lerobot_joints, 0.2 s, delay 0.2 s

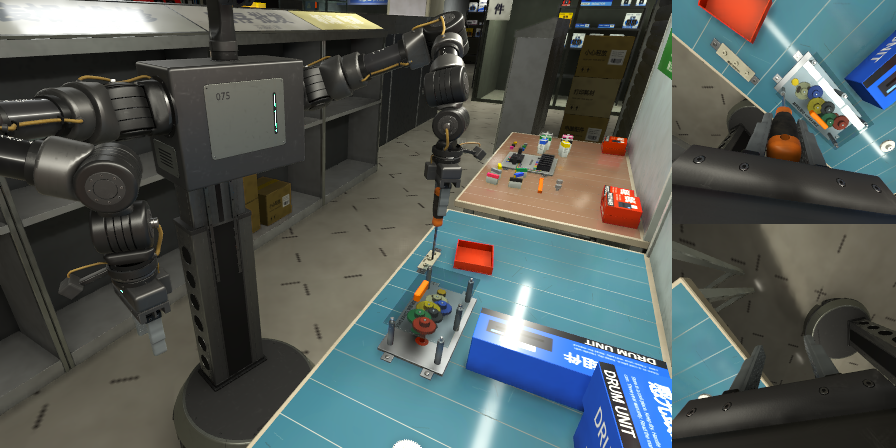R joints 108 61 -120 128 -73 -2 -116, 391 -390 181, 0 0 -100, -100 0 0, 55. L joints 119 35 -127 109 -64 15 -153, 511 287 253, 1 1 -100, 72 -69 0, 33. Torso joints 801. Base. Camera 977 -538 661, -63 63 -45, 70 71 2
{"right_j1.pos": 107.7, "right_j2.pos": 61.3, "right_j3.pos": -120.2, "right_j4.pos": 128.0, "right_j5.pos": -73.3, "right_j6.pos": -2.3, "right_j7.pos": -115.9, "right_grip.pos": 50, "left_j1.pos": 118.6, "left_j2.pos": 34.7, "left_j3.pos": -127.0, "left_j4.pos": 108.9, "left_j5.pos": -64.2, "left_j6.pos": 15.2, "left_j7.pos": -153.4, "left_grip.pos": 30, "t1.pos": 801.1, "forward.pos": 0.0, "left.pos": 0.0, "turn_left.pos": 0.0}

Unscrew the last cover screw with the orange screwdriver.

{"right_j1.pos": 107.7, "right_j2.pos": 61.4, "right_j3.pos": -120.2, "right_j4.pos": 128.0, "right_j5.pos": -73.3, "right_j6.pos": -2.3, "right_j7.pos": -115.9, "right_grip.pos": 50, "left_j1.pos": 116.5, "left_j2.pos": 35.5, "left_j3.pos": -123.9, "left_j4.pos": 108.4, "left_j5.pos": -67.0, "left_j6.pos": 14.4, "left_j7.pos": -125.2, "left_grip.pos": 1, "t1.pos": 801.2, "forward.pos": -0.1, "left.pos": 0.0, "turn_left.pos": 0.0}
